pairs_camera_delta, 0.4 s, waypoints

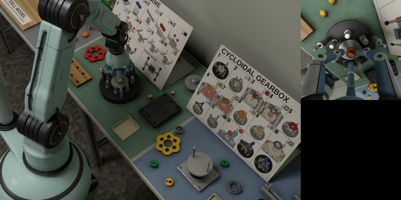R -123 -97 1540, 0 59 80, 91 33 -25, 37, tips 0 -26 146, 23 12 146, -23 13 146. Base. Camera 1265, 0 -59 -81

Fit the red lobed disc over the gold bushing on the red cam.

position x=-38 y=-73 z=+2 rotation rx=+0.1 ry=-12.9 rz=-17.2 grip=+3 thumb thumb_x=+0 thumb_y=-1 thumb_z=+0 index index_x=+1 index_y=+1 index_z=+0 middle middle_x=-1 middle_y=+0 middle_z=+0 | base forward=+0 left=+0 turn_left=+0.0
